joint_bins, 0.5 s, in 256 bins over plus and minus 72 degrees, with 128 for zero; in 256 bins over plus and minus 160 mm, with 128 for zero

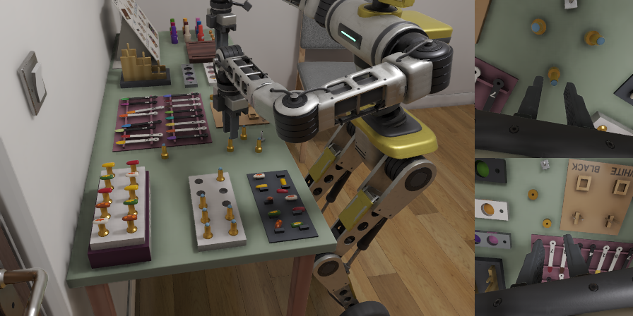R joints 105 79 -93 117 -82 99 -156, 360 -350 182, 1 0 -100, -26 97 0, 27. L joints 76 8 -83 90 77 -95 95, 406 -36 64, 0 0 -100, -26 97 0, 30. Torso joints 366. Base. Camera 627 886 636, -21 -79 -57, -97 25 1

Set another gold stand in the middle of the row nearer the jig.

128 128 128 128 128 128 128 63 123 128 125 126 124 132 127 69 128 128 128 128
